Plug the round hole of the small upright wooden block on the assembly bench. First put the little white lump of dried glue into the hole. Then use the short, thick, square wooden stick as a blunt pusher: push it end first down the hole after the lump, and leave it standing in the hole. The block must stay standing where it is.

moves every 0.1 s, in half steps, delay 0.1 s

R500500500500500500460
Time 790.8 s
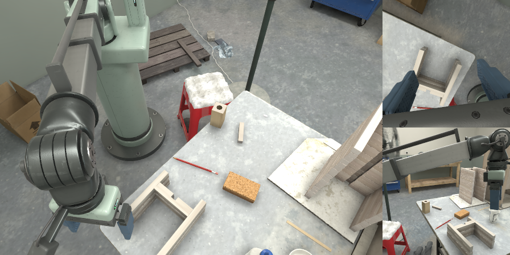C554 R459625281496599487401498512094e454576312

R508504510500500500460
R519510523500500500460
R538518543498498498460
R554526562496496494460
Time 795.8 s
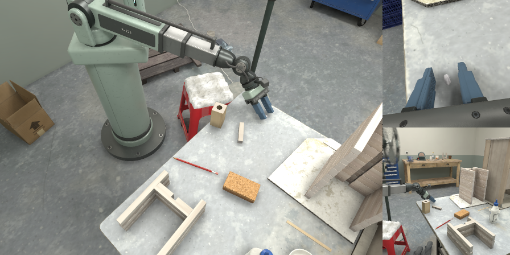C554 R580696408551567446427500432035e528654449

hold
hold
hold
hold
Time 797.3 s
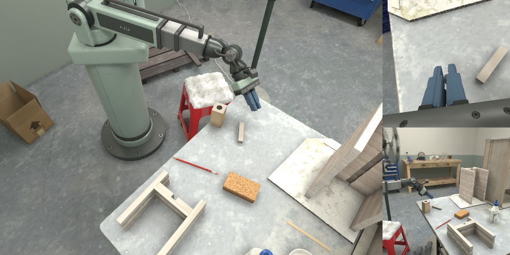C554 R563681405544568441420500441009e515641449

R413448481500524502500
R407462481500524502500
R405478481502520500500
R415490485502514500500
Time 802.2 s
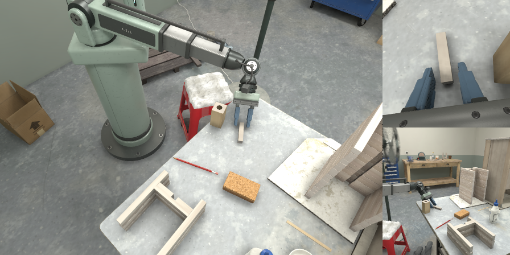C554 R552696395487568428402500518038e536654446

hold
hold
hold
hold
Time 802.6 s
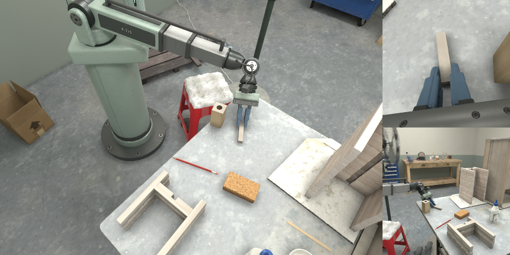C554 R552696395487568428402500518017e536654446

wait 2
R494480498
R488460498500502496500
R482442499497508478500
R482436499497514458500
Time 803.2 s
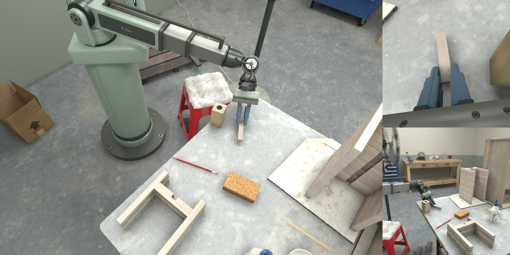C554 R551692394487568428402501518017e535650445

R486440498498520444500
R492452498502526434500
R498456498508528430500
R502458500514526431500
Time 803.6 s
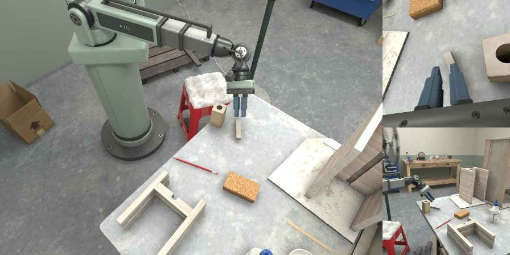C554 R548679394504569428413538532011e523639446

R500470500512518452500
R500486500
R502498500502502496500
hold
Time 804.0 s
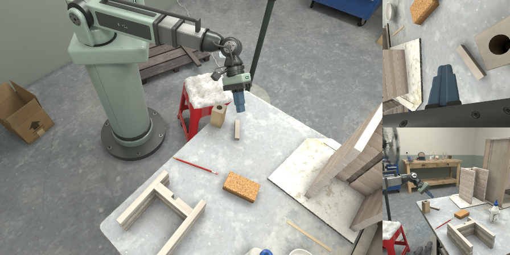C554 R548673394519570431436562546000e514633445

hold
R502506506496496508538
R506512512495490520500
R507514516491482536500
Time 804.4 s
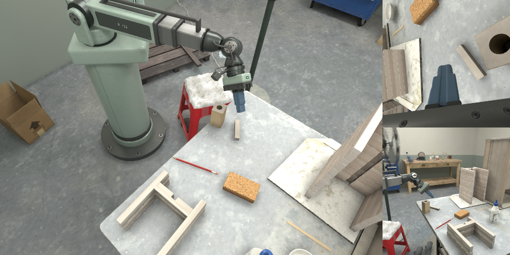C554 R548674395518570431435561545000e515634445

R503516516490476548500
R500520514490474556500
R498522514492472560500
R496524512496472560500
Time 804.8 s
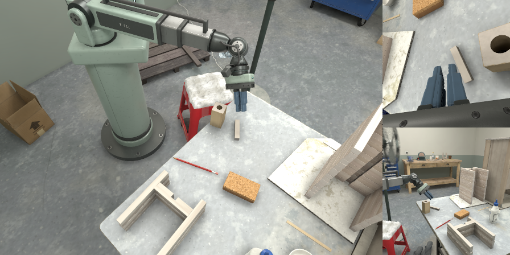C554 R549677398506570428412538529015e522637449

R496526512498476554500
R498532510499484536500
R498534506501492518500
R498522502
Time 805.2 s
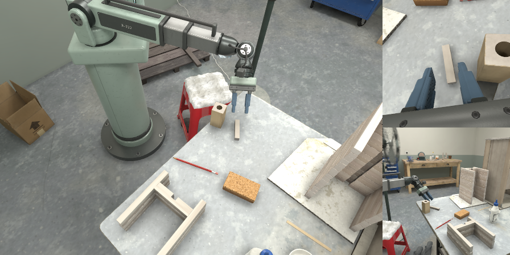C554 R548683400493568427401503513038e529643451

hold
hold
hold
R500512496
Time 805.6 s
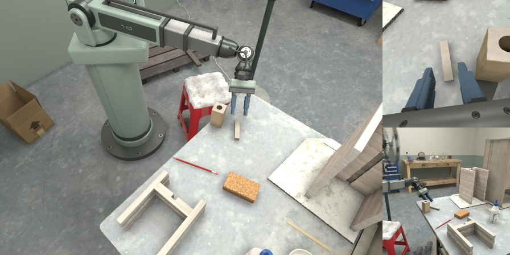C554 R548686401492568427401500512038e530645452

R500524490
R500534488
R500538488
R500536492
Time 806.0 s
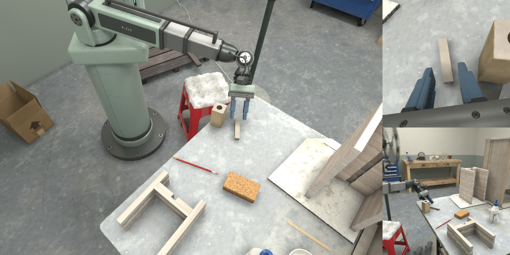C554 R548691399492568427401500512038e530649450

R500526498
R500512500
hold
hold
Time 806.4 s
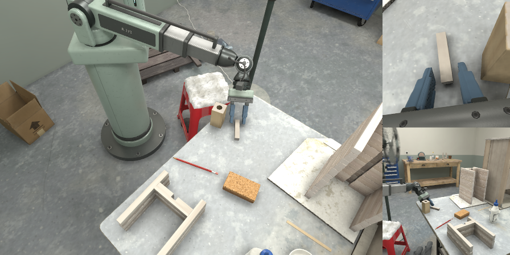C554 R548696398492568427401500512038e530654449

R500500500500500500462
hold
hold
hold
hold
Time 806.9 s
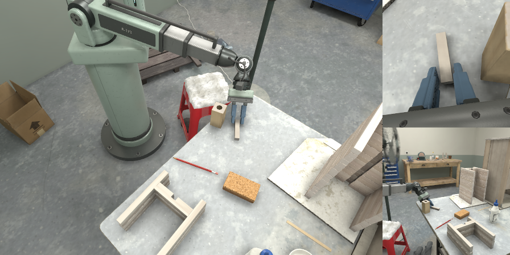C554 R548696398492568427401500512021e530654449

hold
hold
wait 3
R500482498
R498462496
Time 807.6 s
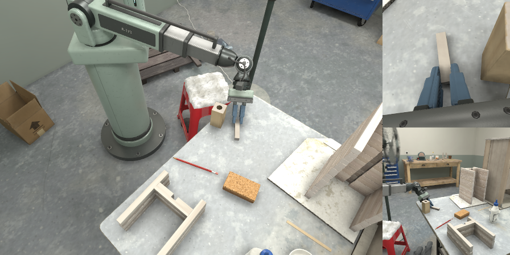C554 R548696398492568427401500512017e530654449

R492438494500504490500
R488426494499510478500
R490432496501516458500
R498450496502522444500
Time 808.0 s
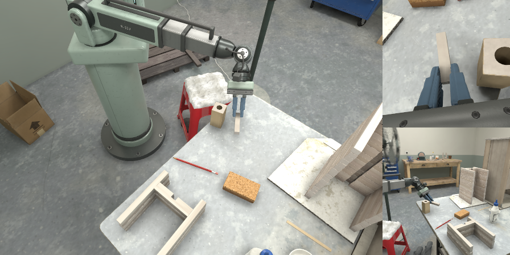C554 R546682397496569427402512517017e526643448

R500460498506526438500
R502462498510528436500
R502464498514526437500
R502464498518526437500
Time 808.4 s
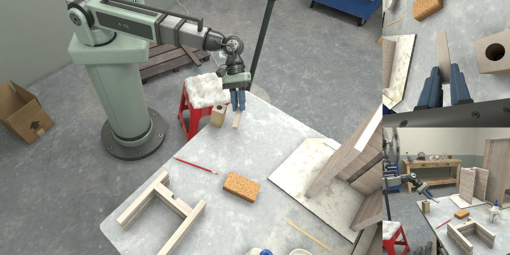C554 R546673396514570430422552536017e516635448

R500464500524528437500
R498464502528528439500
R494464500532528443500
R492468502534528447500
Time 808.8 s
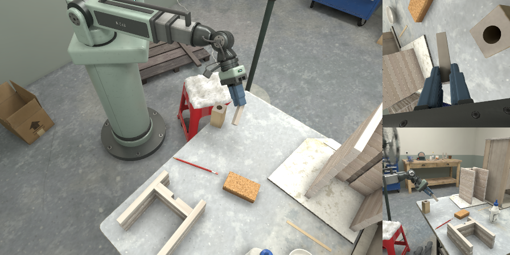C554 R546666397533571438461570559017e506628445

R488466502538530449500
R484470505542530452500
R480472505546528454500
R478474507549530458500
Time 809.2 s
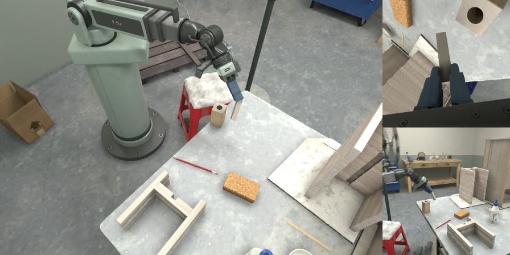C554 R543659397548572450502556583017e496621440

R474478509549530462500
R468480509553530466500
R458484511551526472500
R448486512545524478500
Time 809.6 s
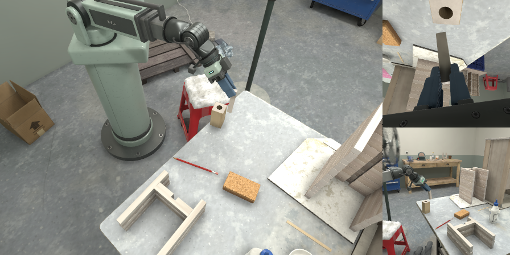C554 R537654399559573466532518593017e485617435

R450498510528516487500
R462510505
R480510503
hold
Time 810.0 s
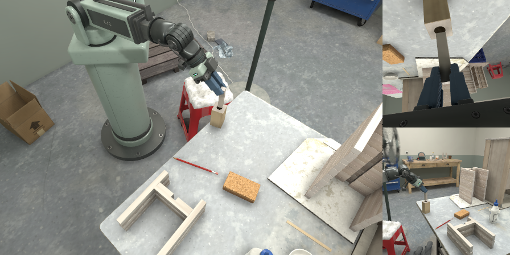C554 R528654401562574472541500591017e474616433

R500502500
hold
hold
R500504498
R502508498502500498500
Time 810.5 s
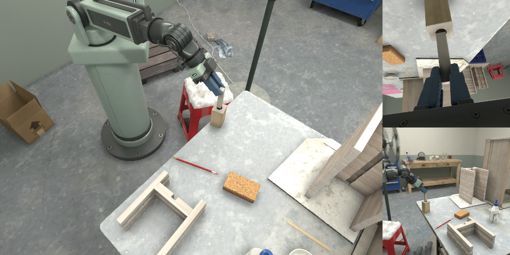C554 R528655401562574472541500591017e474617434

R502510498
R500510500500500500500
R500510502
R500510502
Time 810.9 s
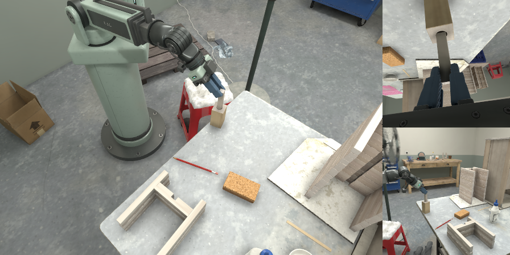C554 R528657401562573473541499591017e474618433

R500510500
R500512500
R500512500
R500510500
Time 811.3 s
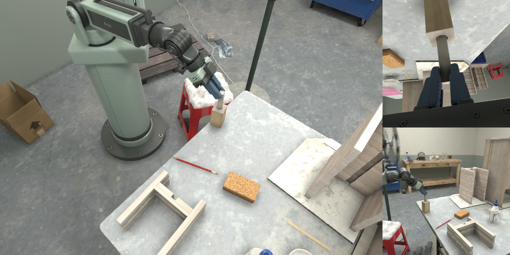C554 R528659401562574473541499591017e474620433

R500508500
R500510500
R500510500
R500510500
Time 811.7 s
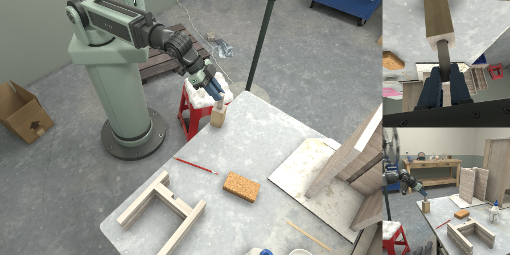C554 R528661401562573473541499591017e474622433

R500512500
R500512500
R500510500
R500510500
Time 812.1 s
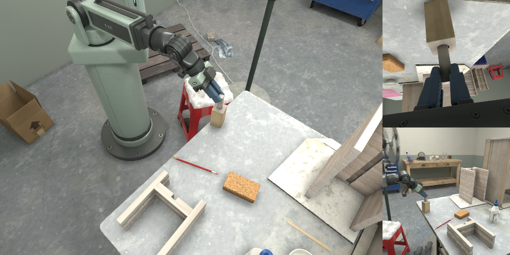C554 R528663401562574473541499591017e474624433

R500510500
R500510500
R500510500
R500510500
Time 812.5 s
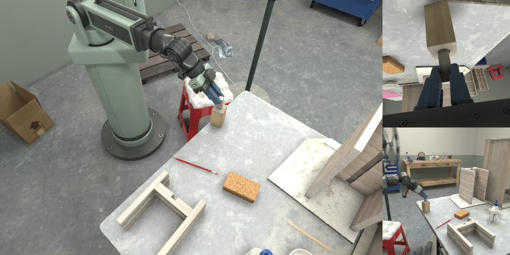C554 R528666401562573473541499591017e474626433

R500512500
R500512500
R500510500
R500510500
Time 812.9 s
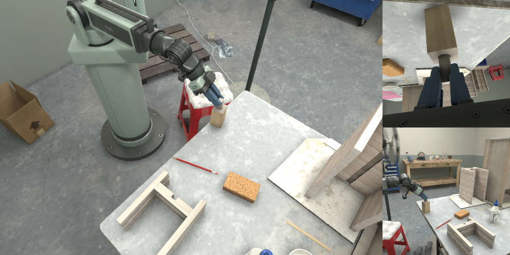C554 R528668401562574473541499591017e474628433

R500510500
R500510500
R500510500
R500512500
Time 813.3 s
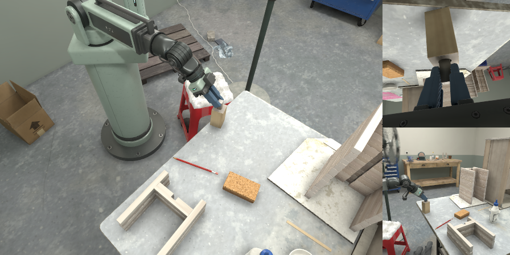C554 R528670401562573473541499591017e474630433

R500512500
R500510500
R500500500
hold
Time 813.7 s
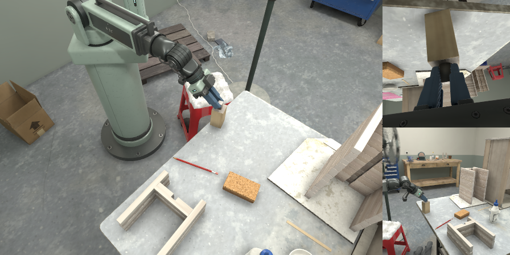C554 R528672401563573472541499591017e473631434

hold
hold
hold
hold
R500500500500500500519
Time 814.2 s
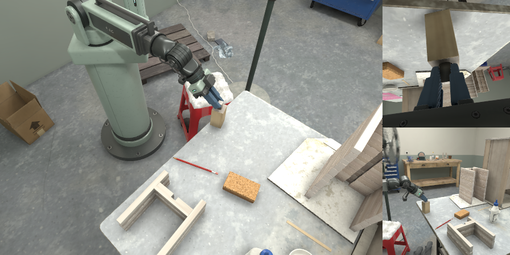C554 R528671401562573473541499591017e474631433

hold
hold
hold
hold
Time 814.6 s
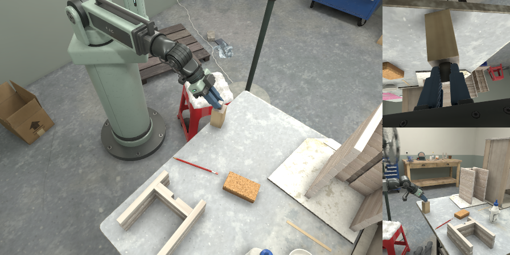C554 R528671401562573473541499591019e473631433

hold
hold
hold
R498494500500500500540
R498478500500500500540
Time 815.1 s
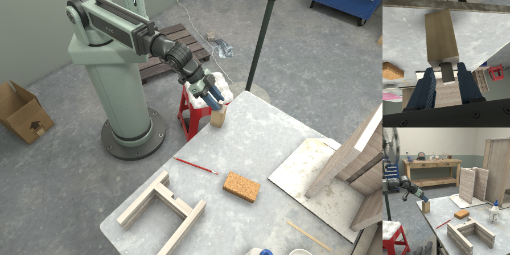C554 R528671401562573473541499591036e474631433

R498456502500500500540
R496428502500500500540
R494410502500500500540
R492404502500500500540
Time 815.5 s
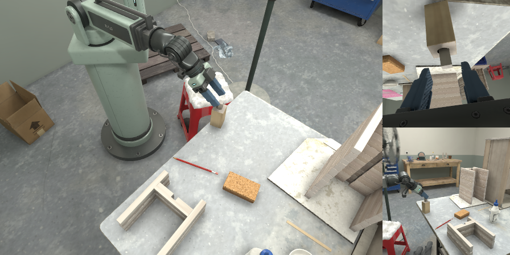C554 R527662401562573473541499591052e473623434

R492410504500500500533
R494434502
R498458500
R500482500
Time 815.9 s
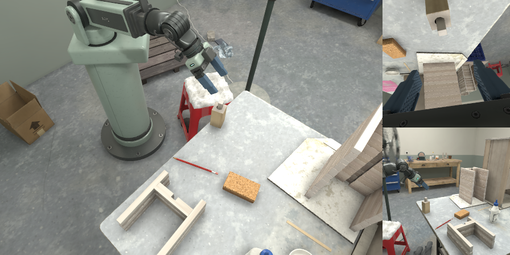C554 R526644402562574472541499591088e472608434

hold
R500500500
hold
hold
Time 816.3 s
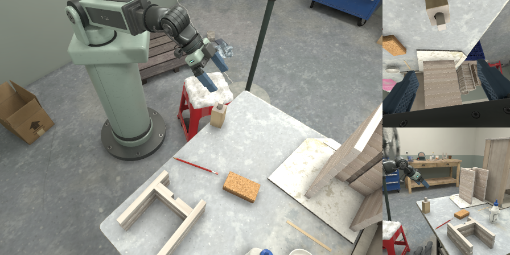C554 R526642402562574473541499591094e472606434

hold
hold
hold
hold
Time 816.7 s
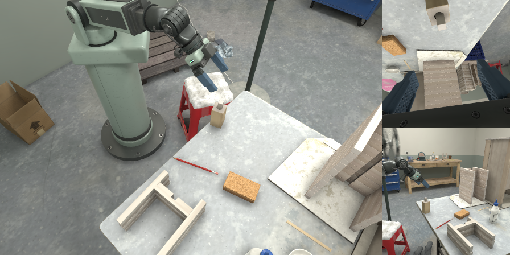C554 R526641402562574473541499591094e472606434

hold
